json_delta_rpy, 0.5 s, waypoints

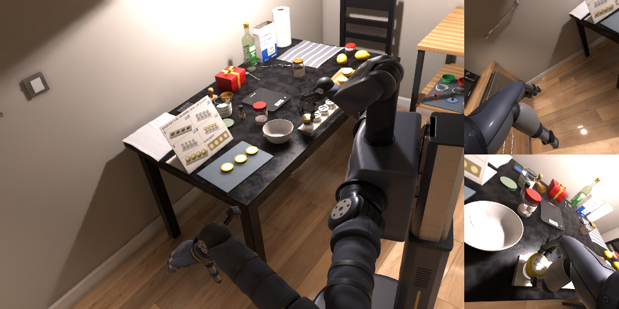R 400 -615 832, 1 0 -100, 78 -62 0, 48, tips 15 16 124, 24 79 125, 6 78 125, -10 42 56, -22 41 51. L 430 399 1028, 0 0 -100, -99 17 0, 96, tips 15 12 123, 21 -106 124, 4 -106 125, -13 -107 122, -28 -104 102. Base. Camera -2 894 1875, 38 -69 -61, -92 -37 -15

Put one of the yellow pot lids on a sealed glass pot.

{"right": {"position": {"x": -1.8, "y": -3.0, "z": -9.5}, "rotation": {"roll": -0.4, "pitch": 0.1, "yaw": -0.3}, "grip": 0.35, "thumb": {"thumb_x": 1.2, "thumb_y": 22.6, "thumb_z": -4.1}, "index": {"index_x": -1.0, "index_y": -13.8, "index_z": -1.9}, "middle": {"middle_x": -0.1, "middle_y": -10.7, "middle_z": -2.3}, "ring": {"ring_x": -0.1, "ring_y": 0.2, "ring_z": -0.4}, "little": {"little_x": 0.4, "little_y": 0.0, "little_z": 0.1}}, "left": {"position": {"x": 0.3, "y": 0.3, "z": -0.3}}, "base": {"forward": 0.0, "left": -0.1, "turn_left": 0.0}}
